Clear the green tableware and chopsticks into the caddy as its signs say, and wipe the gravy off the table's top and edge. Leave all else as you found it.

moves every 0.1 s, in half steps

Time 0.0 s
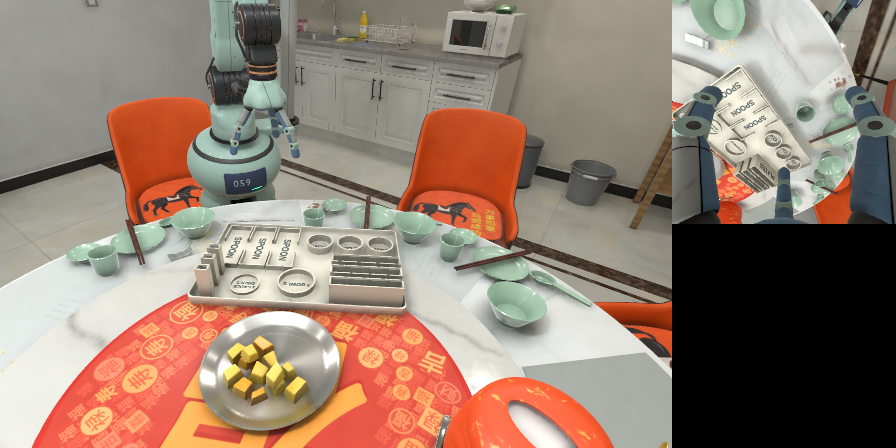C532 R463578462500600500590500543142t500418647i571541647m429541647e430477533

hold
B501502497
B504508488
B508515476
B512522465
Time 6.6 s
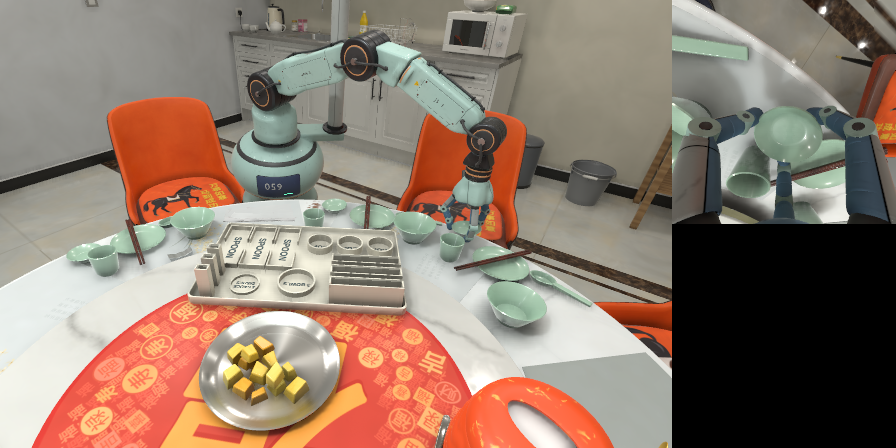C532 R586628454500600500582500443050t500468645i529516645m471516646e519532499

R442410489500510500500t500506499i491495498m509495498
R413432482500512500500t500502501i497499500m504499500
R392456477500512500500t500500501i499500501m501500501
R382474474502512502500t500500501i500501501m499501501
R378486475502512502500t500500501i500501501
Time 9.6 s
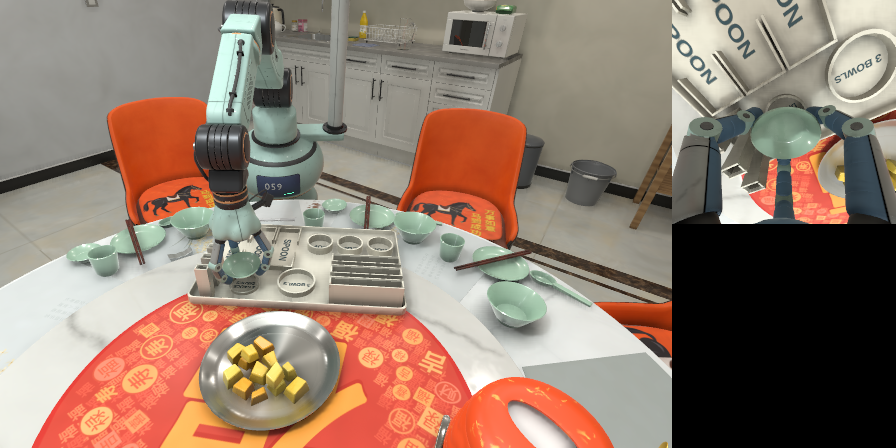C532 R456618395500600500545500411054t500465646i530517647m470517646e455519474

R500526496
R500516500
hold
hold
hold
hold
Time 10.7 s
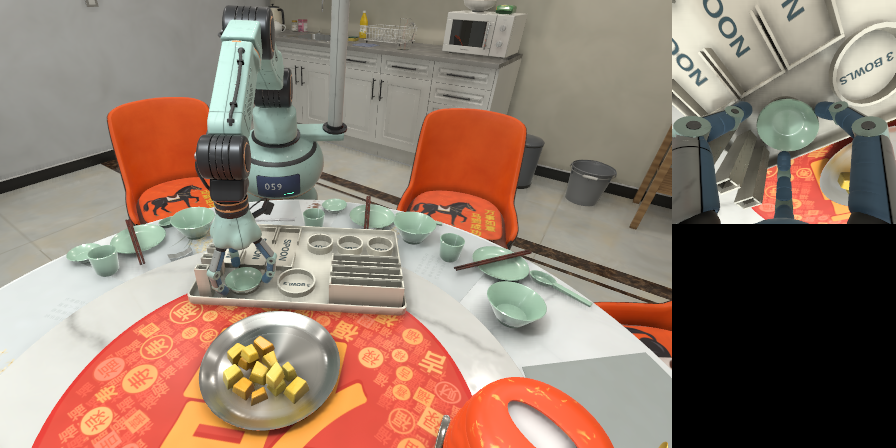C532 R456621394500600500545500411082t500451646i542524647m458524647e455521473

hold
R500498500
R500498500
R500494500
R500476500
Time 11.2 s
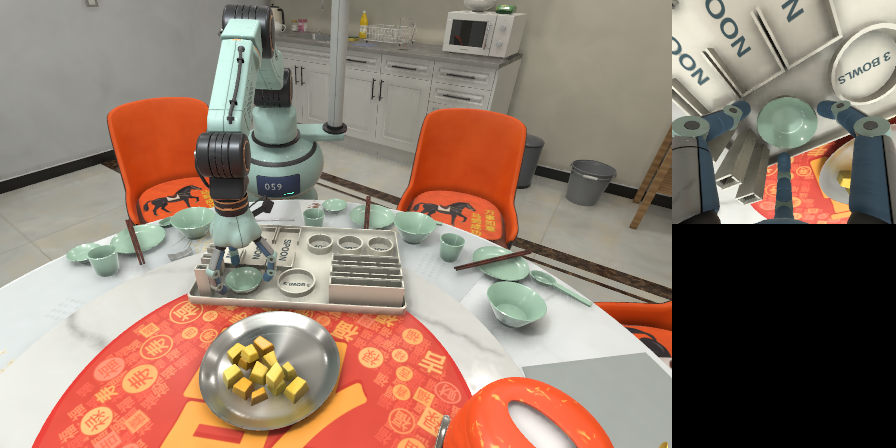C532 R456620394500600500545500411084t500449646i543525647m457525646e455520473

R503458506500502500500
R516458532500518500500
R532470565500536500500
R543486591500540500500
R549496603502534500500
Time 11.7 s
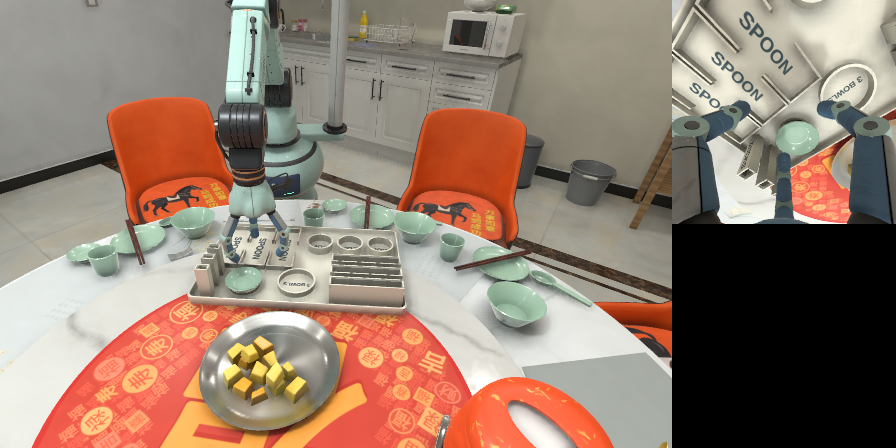C532 R463612410500600499523499403084t500449646i543525647m457525646e457506483

R551500609502530500500
R554504610502528500500
R554504610502534500500
R554504612502542498500
R554504610502544498500
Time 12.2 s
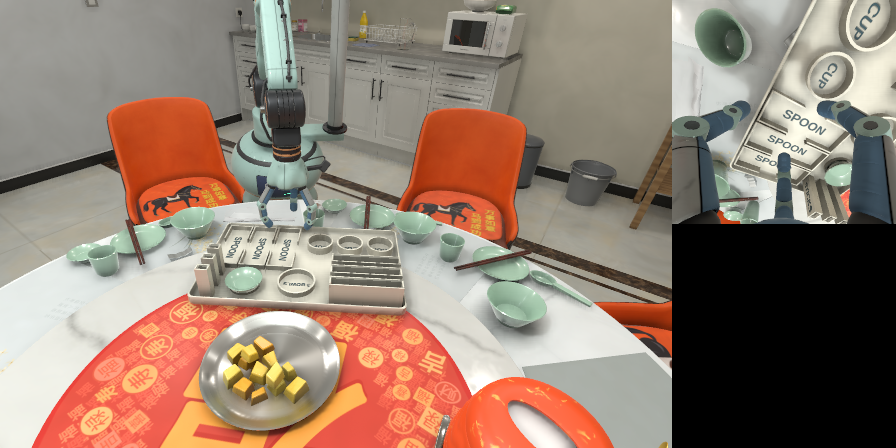C532 R478613440500600499489499401084t500449646i543525647m457525646e462491500

R553506608502546500500
R554506610502544500500
R552506611502540498500
R551506609502534498500
R553506608502532500500
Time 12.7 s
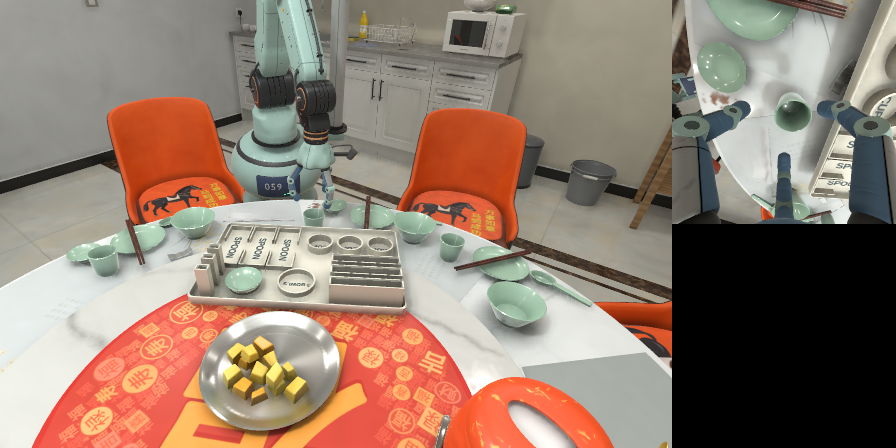C532 R492615470500600499454499411084t500449646i543525647m457525646e465483514

R553510608502532500500
R549514603502534498500
R538518578502532498500
R527520553502528498500
R513514525502518500500
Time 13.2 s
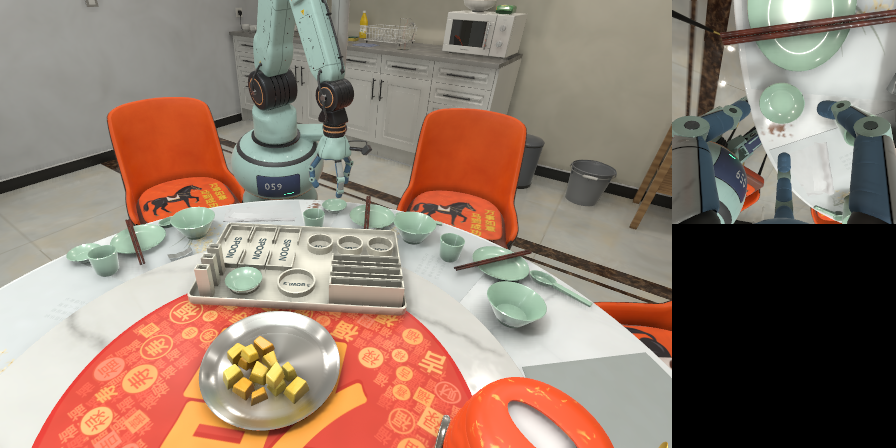C532 R502619492500600499431499428084t500449646i543525647m457525646e469481521

hold
hold
hold
R504526498
R506550497
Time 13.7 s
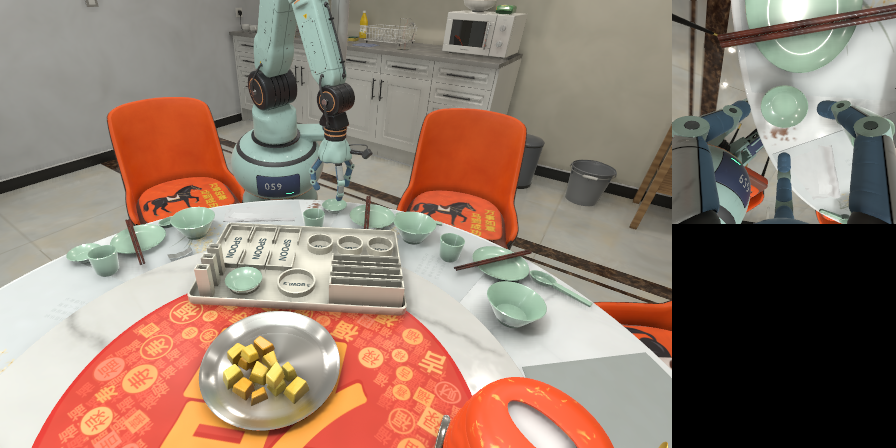C532 R502623492500600500430500429084t500449646i543525647m457525646e471482519

R504558498
R502552498
R500546500
R500538500
R500522500500500498500
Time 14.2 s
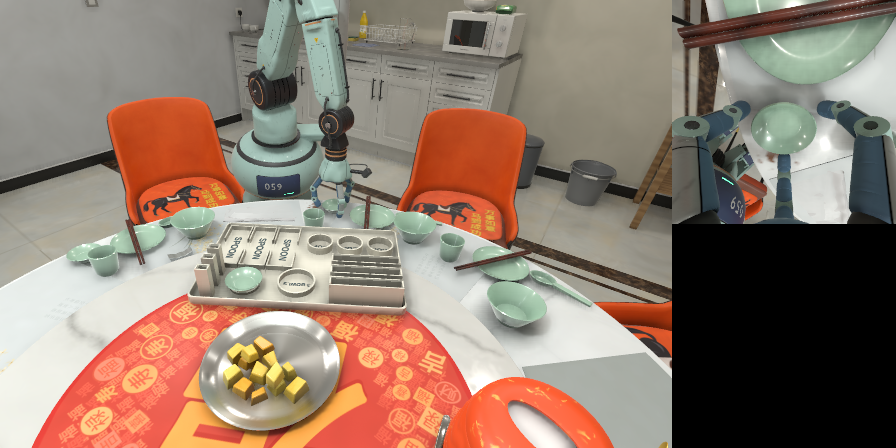C532 R502635491499600500430500429084t500449646i543525647m457525646e480490508

hold
hold
hold
Rt500506500i495497500m505497500
Rt500512500i490494500m510494500
Rt500512500i490494500m510494500
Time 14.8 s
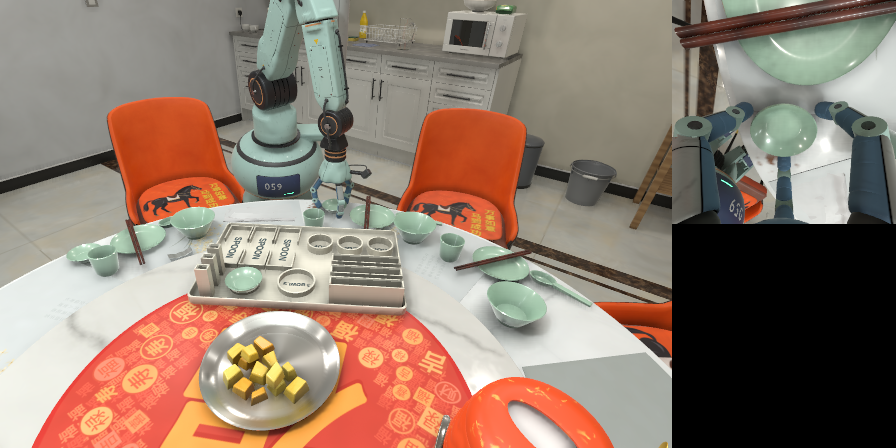C532 R503636491500600500430500429079t500453646i541524647m459524647e480491507

Rt500501500i498499500m502498500
Rt500505499i493496498m507496498
Rt500509498i489493497m511493497
Rt500510498i488493497m512493497
Rt500509499i490494498m509495498
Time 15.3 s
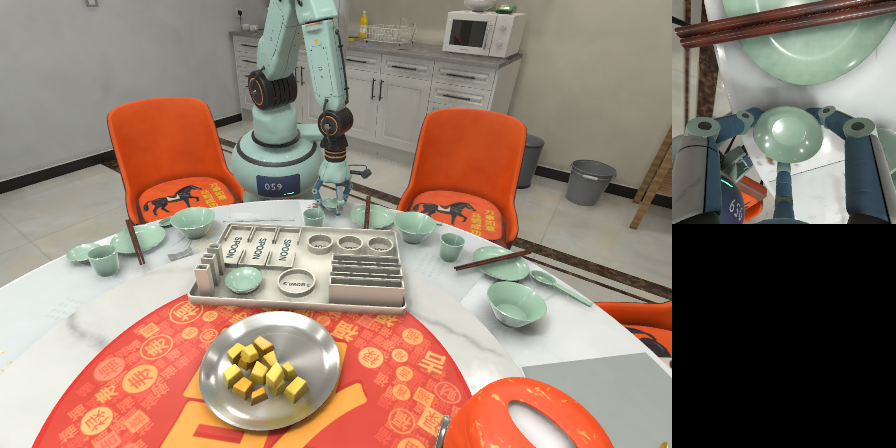C532 R503636491500600500430500429048t500467645i528515645m473515645e480491507

R500496500t500506500i492496499m507496499
R500476500t500503500i496498500m503499500
R498450496500496500500t500501500i499499500m501500500
R490424481500482500500t500500501i500499500m500500501
R481408460500466502500i501499500m499500501
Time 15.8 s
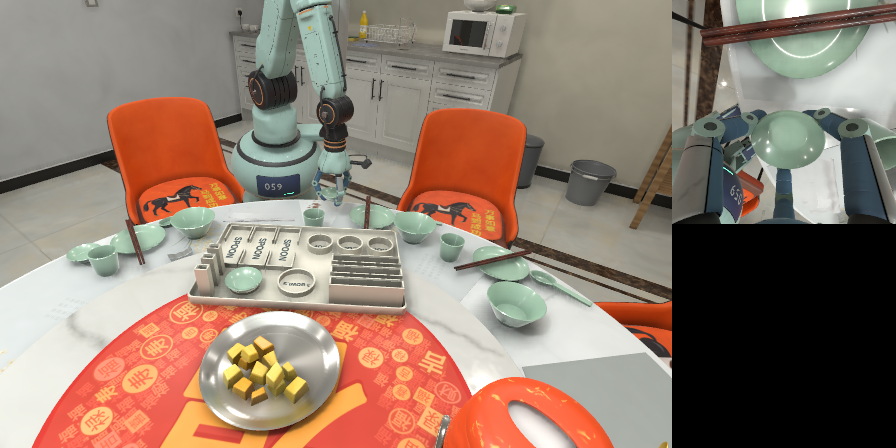C532 R502626489501600500434500425042t500470645i525515645m475514645e473485515

R468418431500458502500t500499501i501500501m499501501
R456442407500456500500i502500500
R449464391500458500500t500501500i500500501
R444478388498460502500t500501500
R444488388498460502500t500496500i503502500m496502500
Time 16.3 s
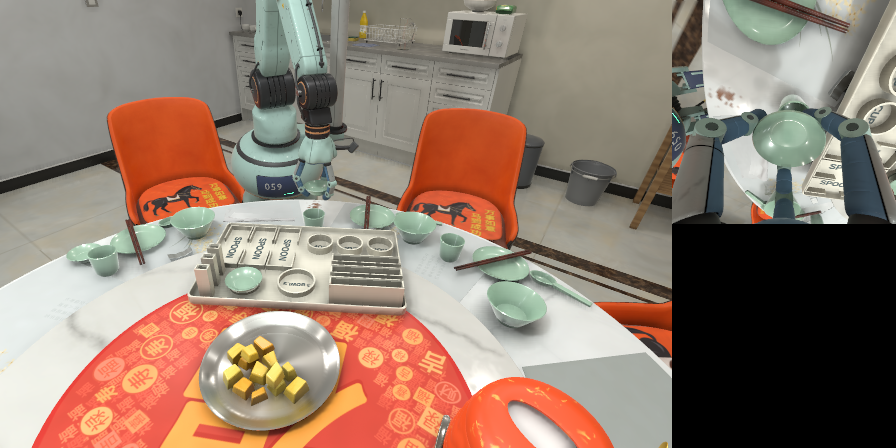C532 R492611468501600501464501407044t500469646i526515646m474515646e464482516

R444494386498460502500t500501500i499500500m500500501
R444496386498460502500t500496500i503502500m496502500
R446496388498458502500
R444498386498458502500
R444498384498460502500
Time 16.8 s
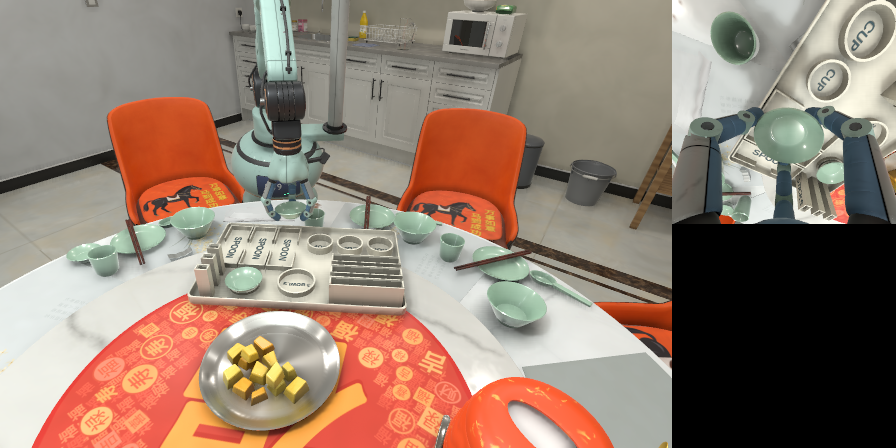C532 R477609437501600500501500400053t500465646i529517647m470517646e462491500

R444498384498466500500
R444498386498472500500
R446500388498474502500
R449504391498470502500
R457514413498470500500
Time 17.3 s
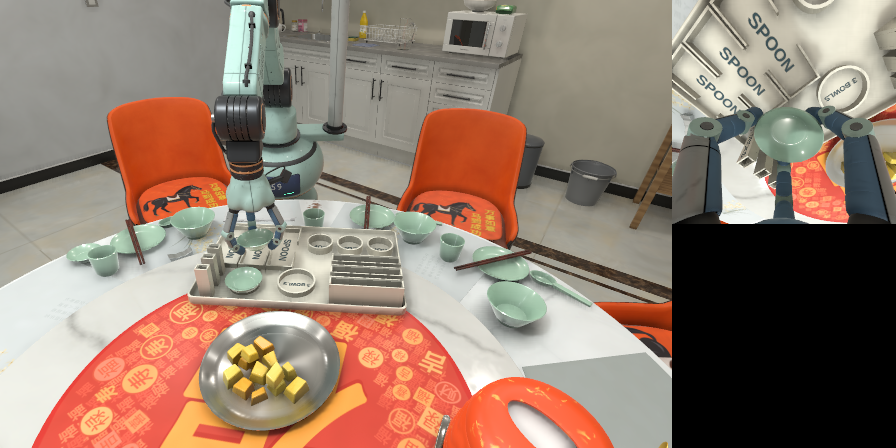C532 R462608406500600501531501405054t500465646i530517647m470518646e456508481

R471518441498474500500
R486512469498484500500
hold
R500500500
hold
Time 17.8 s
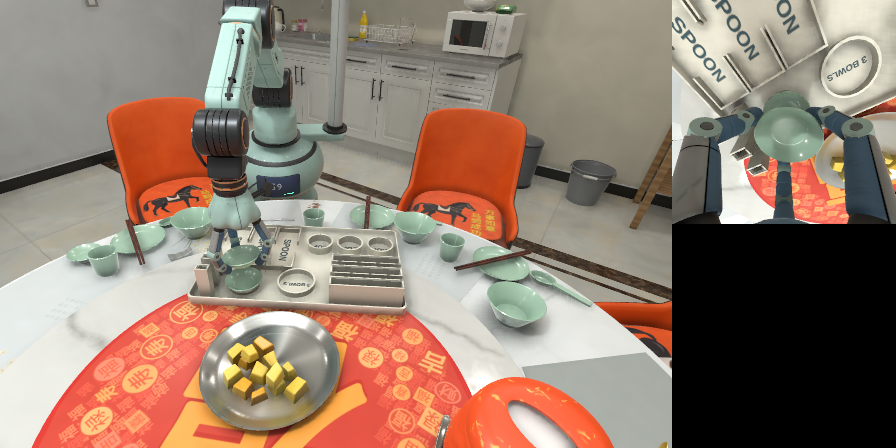C532 R457611395500600500545500411054t500465646i530517647m469518646e455516476

R500502500
R498516500
R496528500
R496532500
R498526500
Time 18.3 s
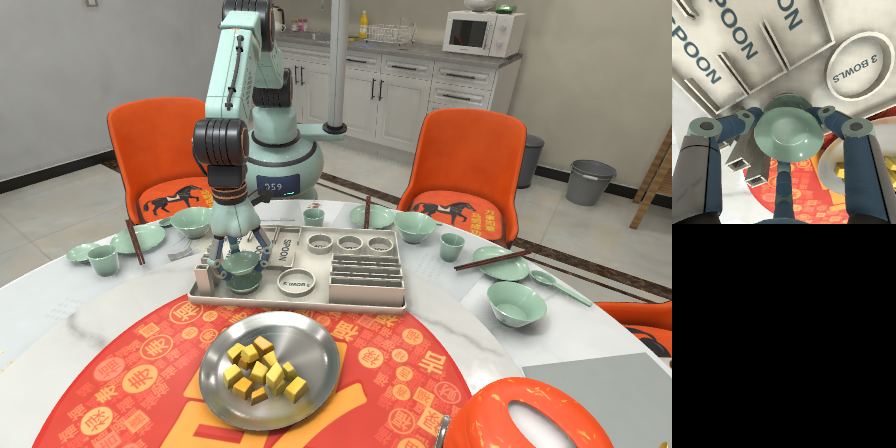C532 R456616395500600500545500411054t500465646i530517647m469518646e454518475

R500516502
R500506500
hold
hold
R500498500i501500500
Rt500496500i504502500m497502500
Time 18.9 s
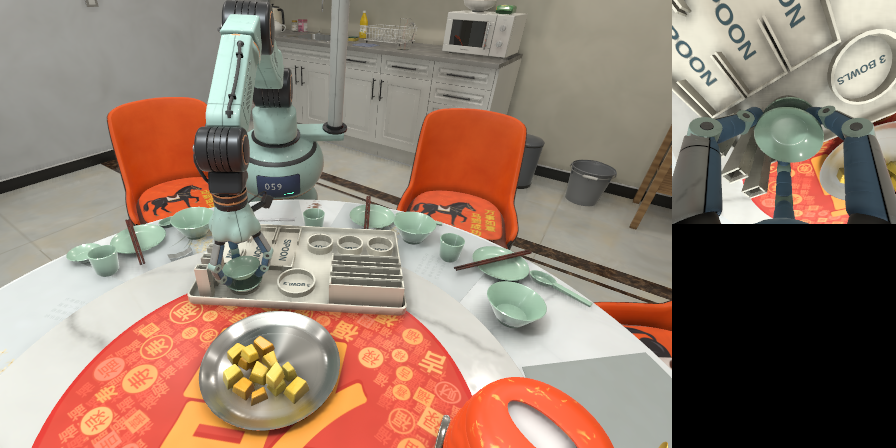C532 R456618395500600500545500411054t500465646i530517647m469518646e454518474

R500496500t500490500i509505500m491505500
Rt500486500i512507500m488507500
R500498500i510506500m490506500
R500498500
hold
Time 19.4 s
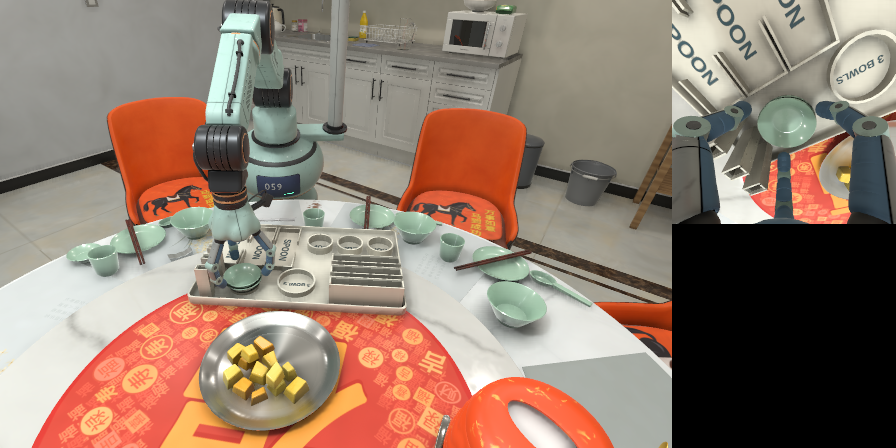C532 R456617395500600500545500411083t500450646i543525647m457525646e454518474

R500498500
R500498500
R500492500
R500472500
R496448502
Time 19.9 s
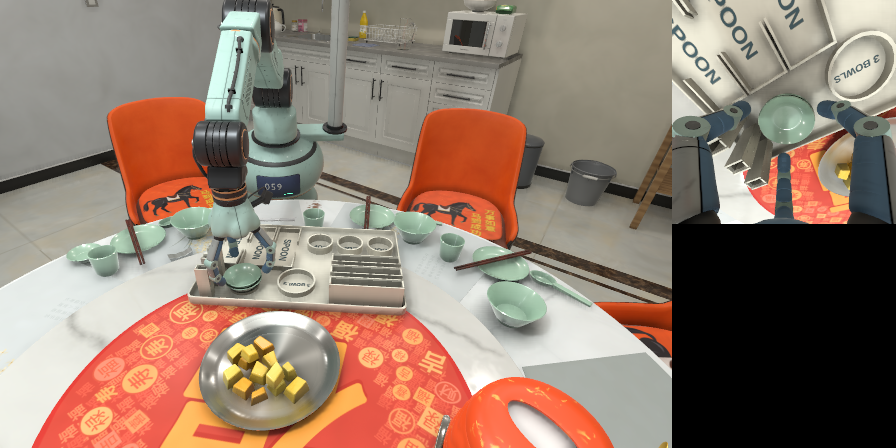C532 R456616395500600500545500411084t500450646i543525647m457525646e454517475

R477424509500498500500
R454414516500494500500
R421438526500494500500
R393470535500494500500
R384498538
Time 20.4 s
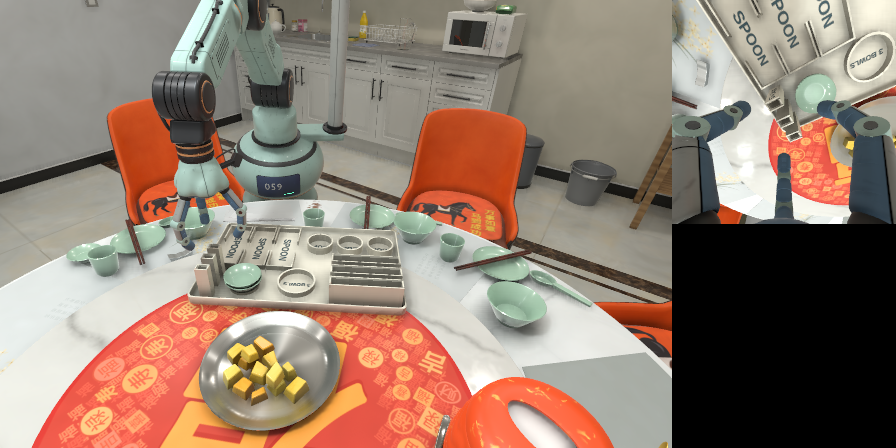C532 R443598400501600499548499412085t500450646i544525647m457525646e447506483

R380514539502496502500
R382522539502496502500
R382528539500494502500
R382528541500494502500
R382528539500496502500
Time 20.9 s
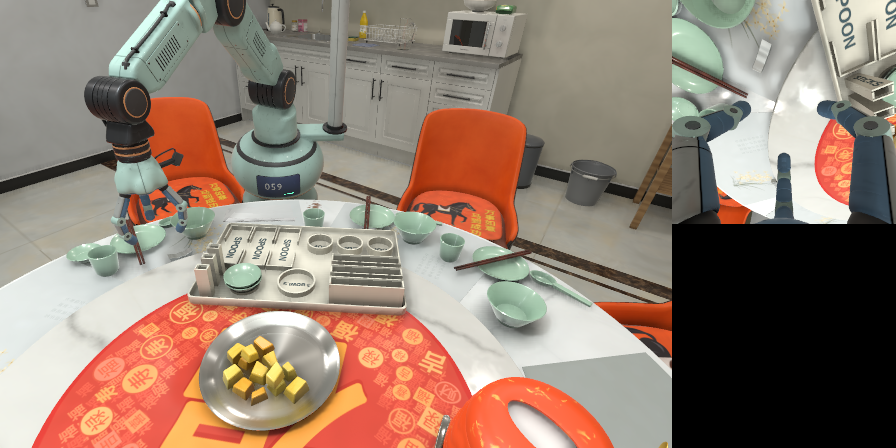C532 R410603410500600500553500415085t500450646i544525647m457525646e434505486

R384526538500496500500
R384528538500496500500
R382528539500496502500
R384530538500496502500
R388532538
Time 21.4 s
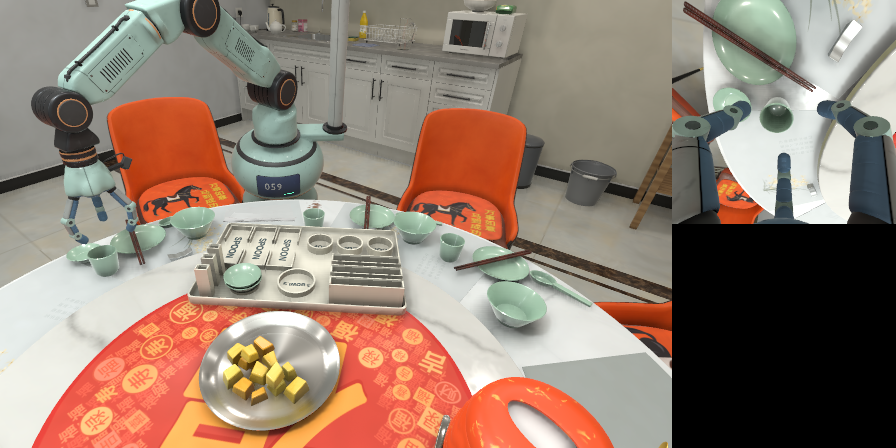C532 R375612421501600500556499417085t500450646i544525647m457525646e418512487

R391534535500498502500
R411534529500496502500
R438534520
R471520510
hold
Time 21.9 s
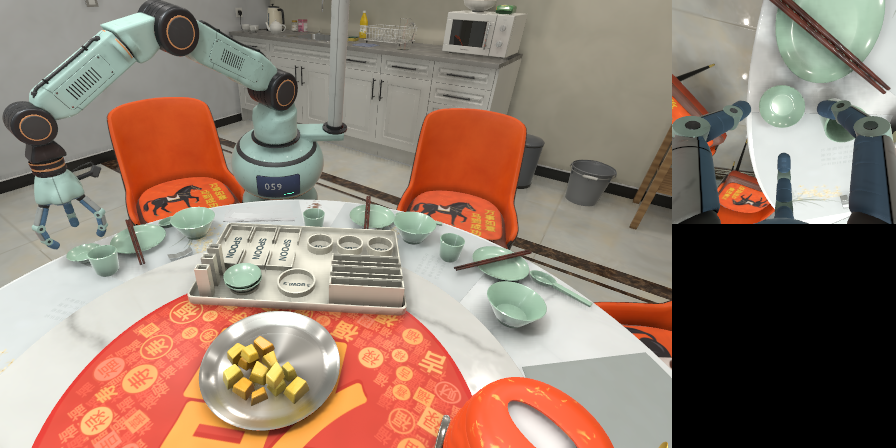C532 R354620428501600500558500419085t500450646i544525647m457525646e406520487

R500500500
hold
R500504500
R500522502
R500542502
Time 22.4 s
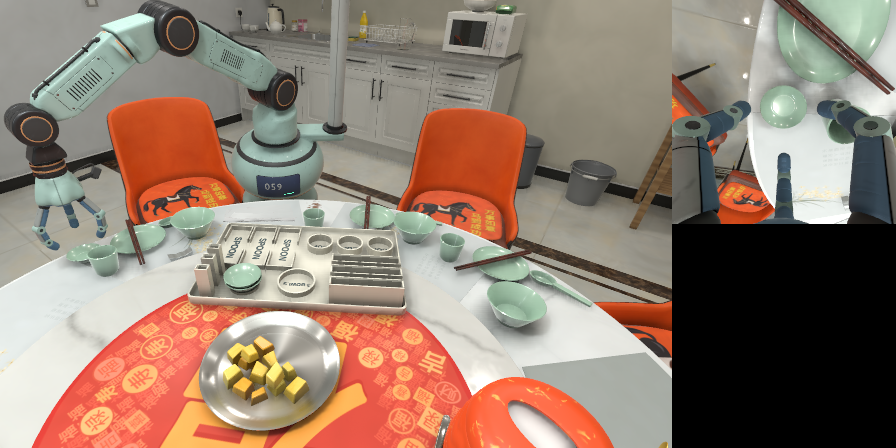C532 R354622428500600500558500419085t500450646i544525647m457525646e406521487

R500552502
R500550502
R502542502
R502536500
R500522500
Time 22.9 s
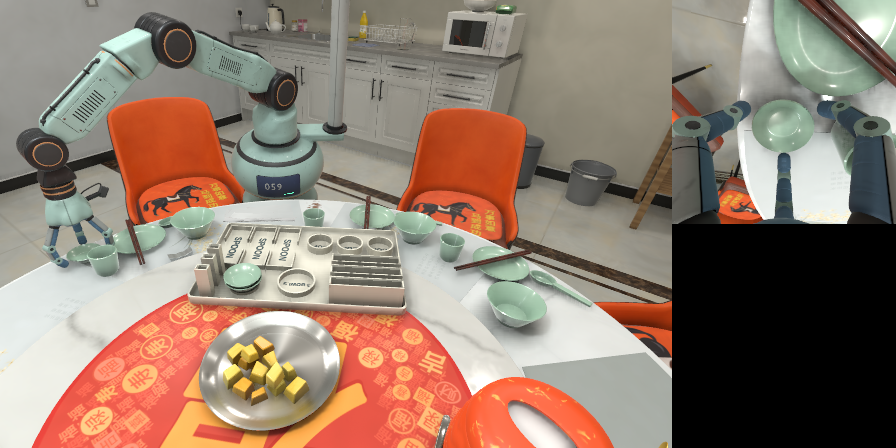C532 R354634428500600500558500419085t500450646i544525647m457525646e404527484

hold
hold
R500500500500498500500
hold
hold
Rt500506500i495497500m505497500
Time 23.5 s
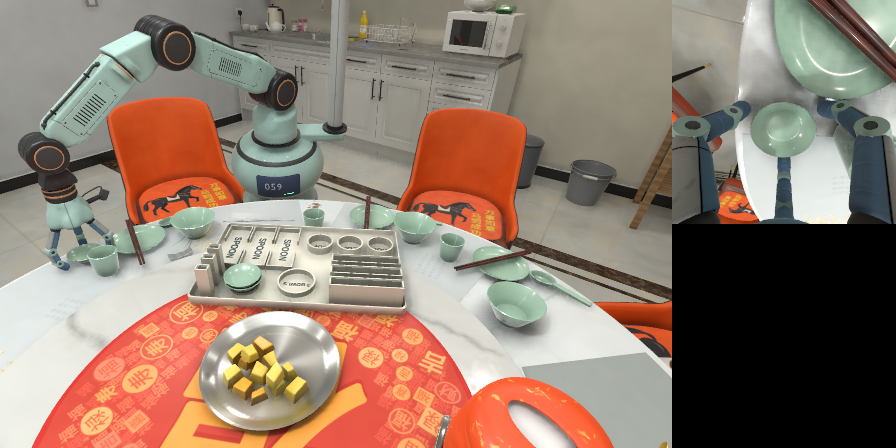C532 R354635428500600500559500419085t500450646i544525647m457525646e404528484

Rt500512500i490494500m511494500
Rt500512500i490494500m510494500
Rt500502500i497499500m502499500
Rt500505499i493496498m506496499
Rt500508498i489494497m510494498
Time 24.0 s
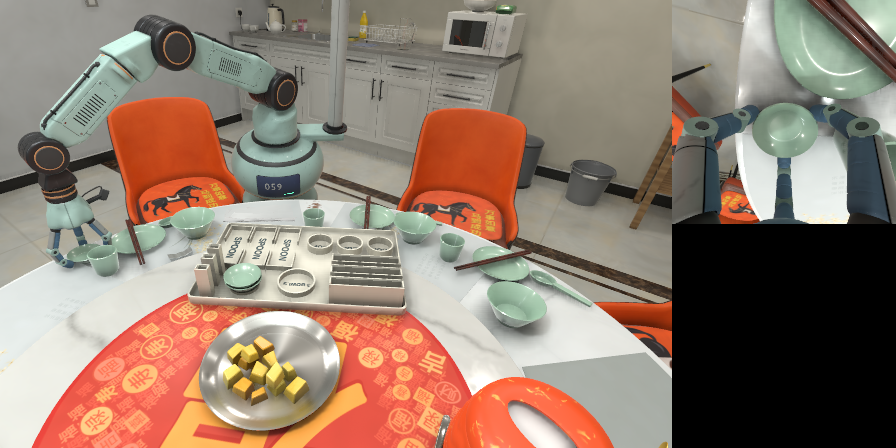C532 R354635428500600500559500419064t500460646i534520647m465520646e404528484

R500496500t500509498i489493497m512493497
R500476500t500509499i490494498m510494498
R502452500t500508499i491495498m509495498
R508420497500502500500t500504500i496498500m504498500
R517398494500504500500i499499501m501499501
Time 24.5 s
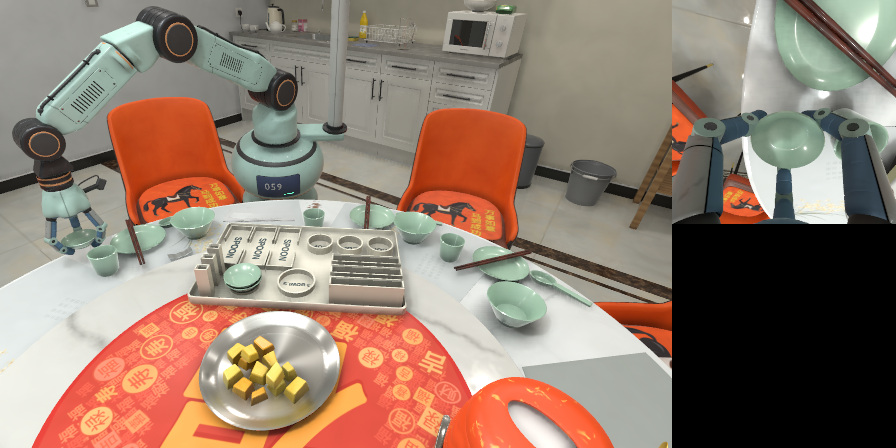C532 R355628428500600500559500419041t500471645i524514644m475514644e406522486

R541392487500504500500t500500501i501500501m500500501
R568406480500504500500t500499501i501500501m499500501
R589428469502506500500i502500500m499500500
R603450465502506498500t500501500i500499500m500499500
R612470462500504498500i499500500
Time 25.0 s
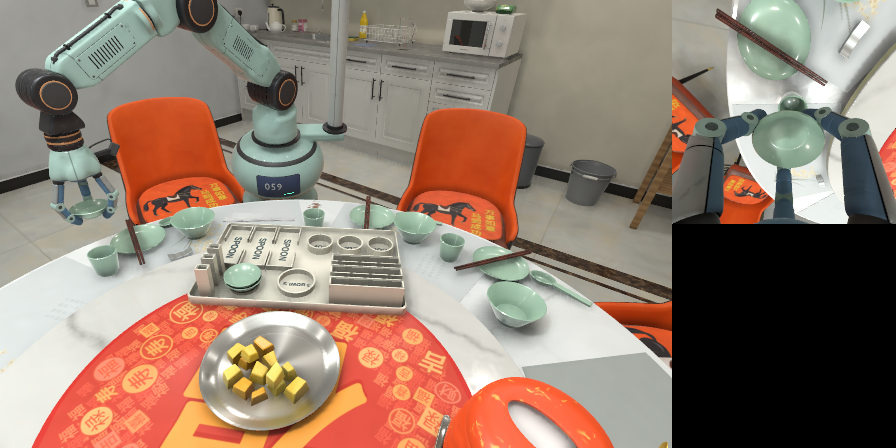C532 R374603422500600500554500416044t500470646i526514646m474515646e419508489

R616484462500504500500i499500500m501500500
R618492459500504500500
R616496460500504498500t500499500i501500500m500501500
R618498459500504498500
R618498461500504498500
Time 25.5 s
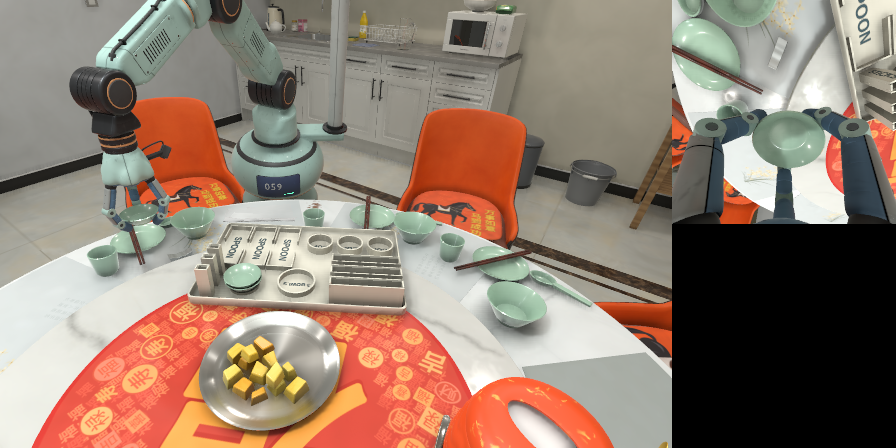C532 R406600412499600500551500414045t500470646i527515646m474516646e434504487

R618498461500504498500t500495500i504503500m496502500
R618498459500504498500
R618502459500504498500
R618506459
R616516462500504500500
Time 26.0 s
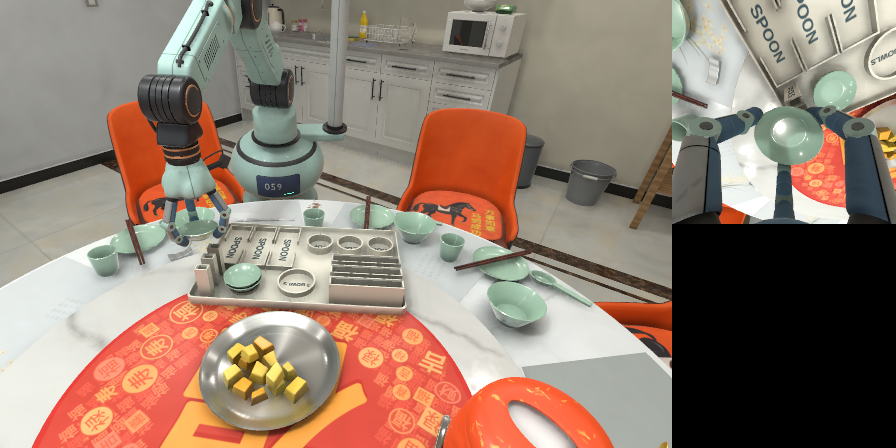C532 R439600401500600500548500412054t500465646i531518646m470518646e447507482

R605528465
R577540474498502498500t500501500i499499500m501499500
R544542485498502498500i498499500
R515526494
Rt500506500i495497500m505497500
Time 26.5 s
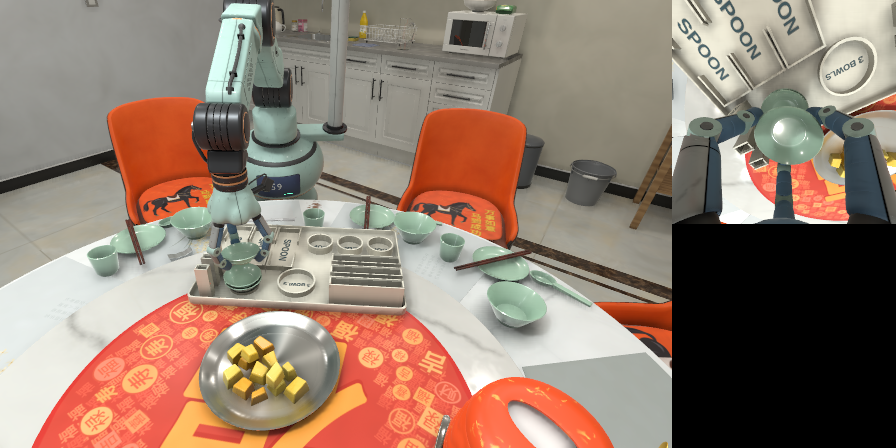C532 R457609395500600500546500411054t500465646i530517646m470517646e455515477

Rt500505500m504498500
Ri496498500
R500500500
hold
R500508500
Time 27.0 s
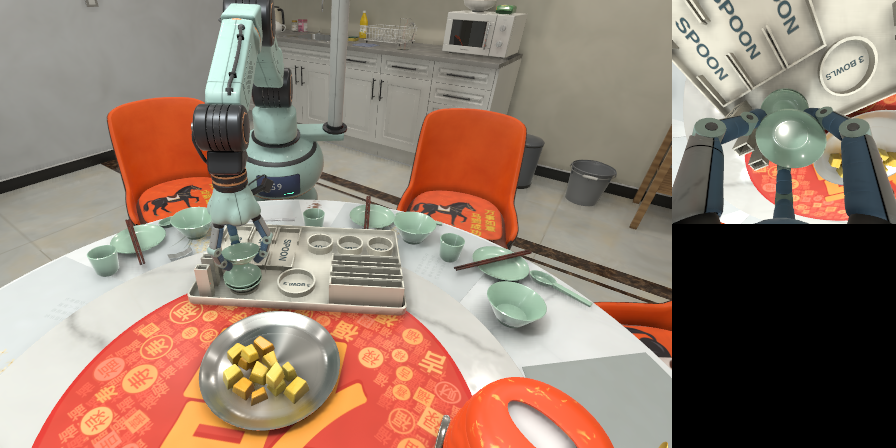C532 R457609395500600500546500411048t500469646i528516647m472516647e455515477

R498522502
R496532502
R498530502i499500499
R500522502
R500510500
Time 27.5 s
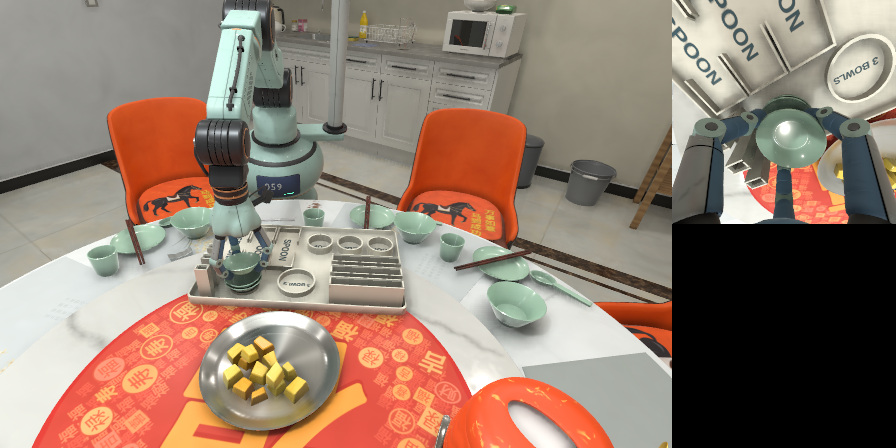C532 R456616396500600500546500411048t500469646i528516646m472516647e455517475

hold
hold
hold
Rm501500500
R500498500t500499500i500500501m499500500
Rt500498500i502501500m498501500
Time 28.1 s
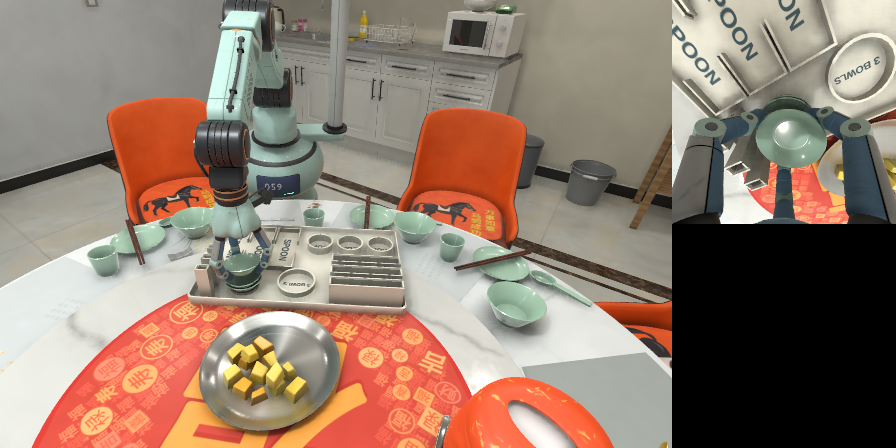C532 R456616396500600500546500411049t500469646i528517647m471516647e455517475

R500496500t500495500i504502500m496502500
Rt500489500i509505500m492505500
Rt500479500i518510500m482510500
R500498500t500470500i526515500m475515500
R500496500t500474500i524514499m477514499
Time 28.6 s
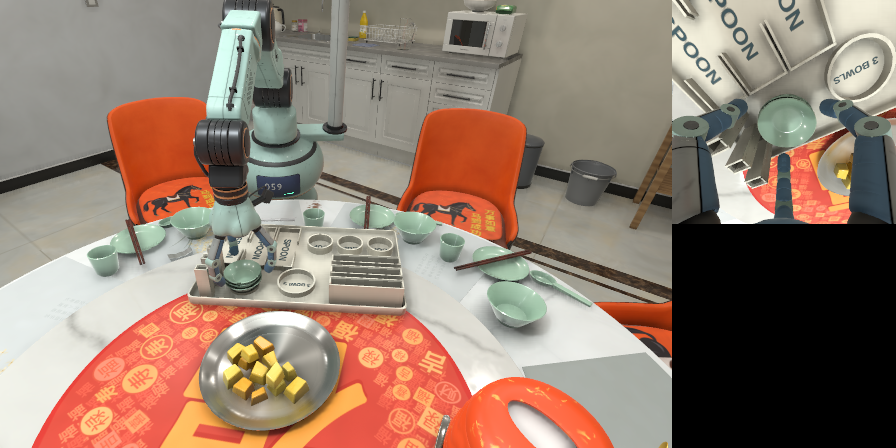C532 R456615396500600500546500411102t500440647i551529648m450529648e455517475

Ri514508499m486508499
R500498500
R500498500
R500494500
R500474500
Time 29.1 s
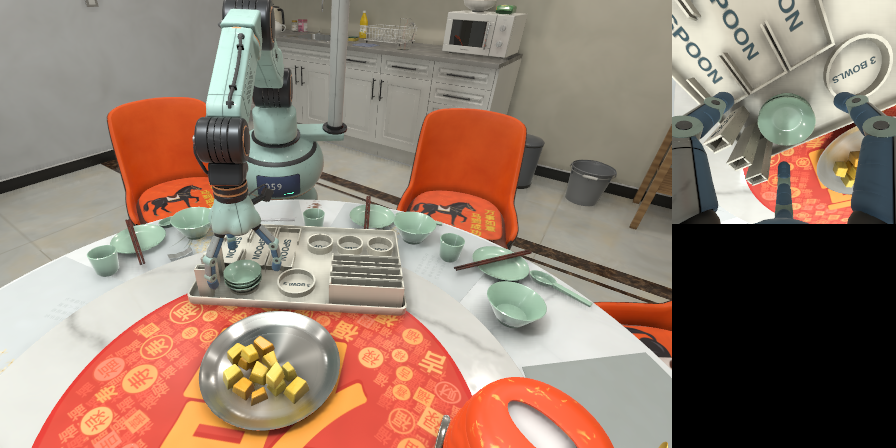C532 R456614396500600500546500411122t500431647i560535647m440534647e455516476

R498450504500502500500
R486426520500508500500
R471418540502516500500
R452444566502518500500
R436482586500518500500
